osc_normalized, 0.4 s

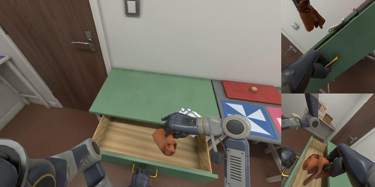R 356 -54 951, 5 29 -96, 20 94 29, 7, tips 14 27 125, 20 50 125, 4 49 126, -12 47 122, -28 90 109. L 236 13 695, 51 -4 -86, -86 8 -51, 0, tips 16 -48 121, 21 -59 124, 4 -52 124, -13 -57 121, -28 -61 109. Base. Camera 111 14 1455, 65 13 -75, 19 -98 0

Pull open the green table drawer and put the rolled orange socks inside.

[0.100, 0.547, -0.100, 0.043, -0.007, 0.083, 1.00, 0.000, 0.000, 0.000, 0.000, 0.000, 0.000, 0.000, 0.000, 0.000, 0.000, 0.000, 0.000, 0.000, 0.000, 0.000, 0.000, 0.000, 0.000, 0.000, 0.000, 0.000, 1.00, 0.000, 0.000, 0.000, 0.000, 0.000, 0.000, 0.000, 0.000, 0.000, 0.000, 0.000, 0.000, 0.000, 0.006, -0.001, 0.000, 0.000, 0.000]
